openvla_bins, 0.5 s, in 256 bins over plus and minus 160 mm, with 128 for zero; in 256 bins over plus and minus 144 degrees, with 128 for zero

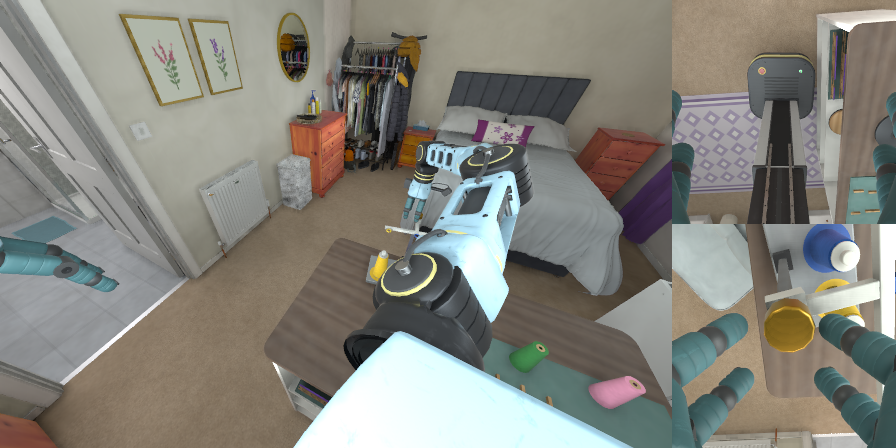R 275 -39 797, -1 77 64, -47 56 -68, 39, tips 19 -28 131, 19 28 131, -19 27 131, -19 -27 131. L -322 100 228, -1 77 64, 50 -55 67, 112, tips 19 66 131, 19 -66 131, -19 -66 131, -19 66 131. Base. Head -60 39. Camera 773, 1 -77 -64

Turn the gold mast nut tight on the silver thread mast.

128 127 125 128 129 129 0 127 145 124 128 107 122 128 107 122 128 149 122 128 128 128 128 128 128 255 128 128 128 128 128 128 128 128 128 128 128 128 128 128 128 128 128
